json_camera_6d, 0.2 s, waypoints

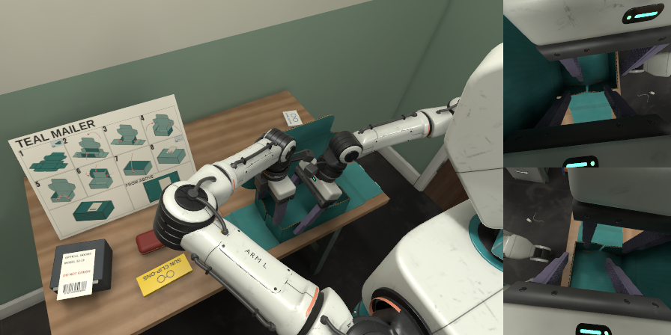R 105 134 946, -45 70 55, -46 -71 54, 90. L 49 112 943, -4 62 78, 46 70 -54, 82. Base. Camera 890, 4 -62 -78
{"right": {"position": [0.105, 0.134, 0.946], "rotation": [-0.764, 0.007, -0.645, -0.458, -0.709, 0.536], "gripper": 0.090}, "left": {"position": [0.049, 0.112, 0.943], "rotation": [0.885, -0.343, 0.315, 0.464, 0.704, -0.537], "gripper": 0.082}, "base": [0.000, 0.000, 0.000]}

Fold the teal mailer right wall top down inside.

{"right": {"position": [0.129, 0.101, 0.923], "rotation": [-0.781, -0.035, -0.623, -0.420, -0.709, 0.567], "gripper": 0.050}, "left": {"position": [0.046, 0.125, 0.956], "rotation": [0.885, -0.340, 0.319, 0.464, 0.705, -0.536], "gripper": 0.080}, "base": [0.000, 0.000, 0.000]}
